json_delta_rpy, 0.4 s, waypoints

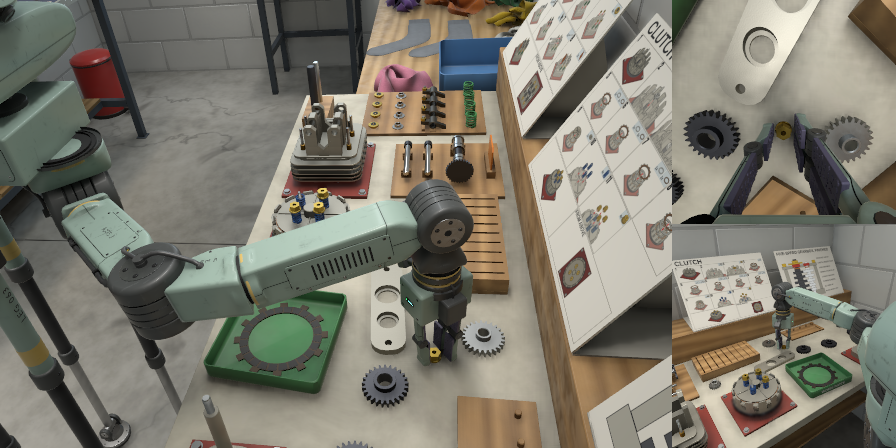R 830 -158 20, 0 0 -100, 80 60 0, 25. Base. Camera 832 -716 691, -18 77 -61, 98 16 -9

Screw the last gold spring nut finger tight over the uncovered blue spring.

{"arm": {"position": {"x": 0.1, "y": 0.0, "z": 0.4}, "rotation": {"roll": 0.0, "pitch": 0.0, "yaw": -0.5}, "grip": 0.00}, "base": {"forward": 0.1, "left": 0.0, "turn_left": 0.0}}
